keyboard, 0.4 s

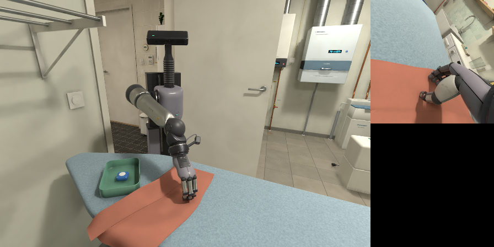R 13 386 456, 0 100 0, 35 0 -94, 35, tips 13 15 104, 17 63 105, 3 63 105, -10 63 102. Camera 1279, 0 33 94, 100 -1 0

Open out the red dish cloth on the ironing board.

> d5 r1 w2
